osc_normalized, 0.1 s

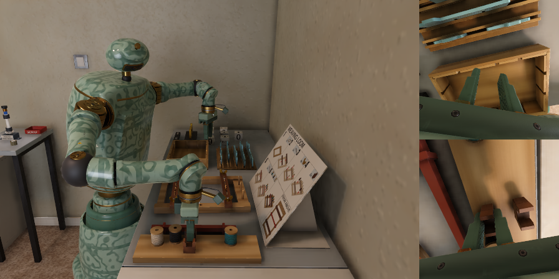R 534 -399 40, -1 0 -100, 27 -96 0, 17. L 396 262 127, 0 0 -100, -19 -98 0, 30. Base. Camera 797 -1134 602, -26 91 -32, 96 27 1

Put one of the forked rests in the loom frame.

[-0.003, 0.001, 0.111, 0.000, 0.000, 0.000, 1.00, 0.000, 0.000, 0.000, 0.000, 0.000, 0.000, 0.45, 0.000, 0.000, 0.000]
